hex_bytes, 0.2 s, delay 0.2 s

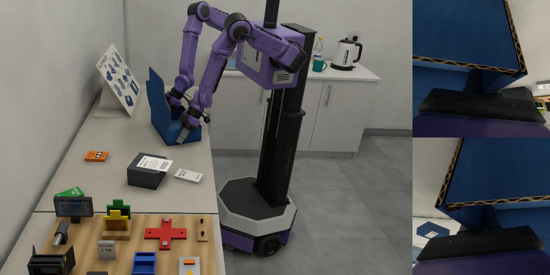R -178 766 1618, -51 85 -14, 41 10 -90, 20. L -78 767 1395, -46 85 -25, 42 -4 -91, 15. Base. Camera 793, 3 47 88, 100 -6 0

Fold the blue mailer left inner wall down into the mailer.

81680C8167FE7E57F592482080D83E7D47DD82893B800800800
